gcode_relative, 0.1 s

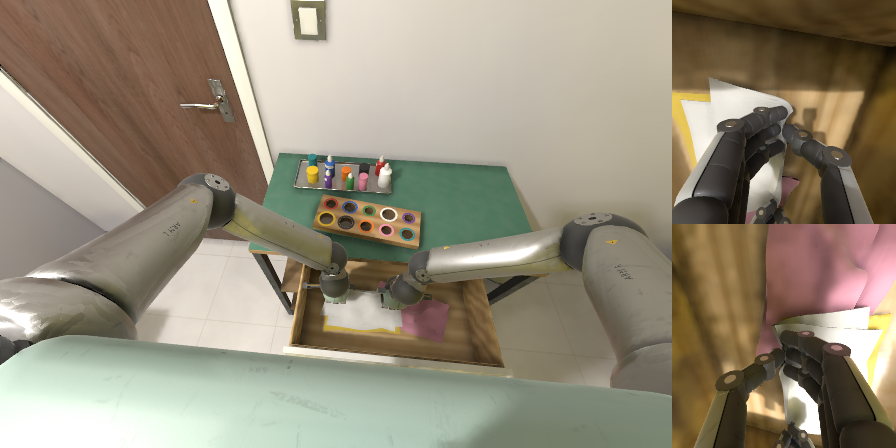R 412 -149 668, 26 0 -97, -97 0 -26, 0, tips 0 -8 144, 23 5 145, 0 9 147, -23 5 145. L 415 27 667, 26 -1 -96, 96 0 26, 0, tips 0 7 144, 23 -5 145, 0 -11 147, -23 -5 145. Base. Head 5 56. Camera 126 5 1490, 55 5 -83, 9 -100 0

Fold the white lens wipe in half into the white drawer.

T1 G91 G1 X3.8 Y0.1 Z-4.0 A0.0 B-0.6 C0.0 S0.0
T2 G91 G1 X3.6 Y0.2 Z-3.7 A0.0 B-0.3 C0.0 S0.5
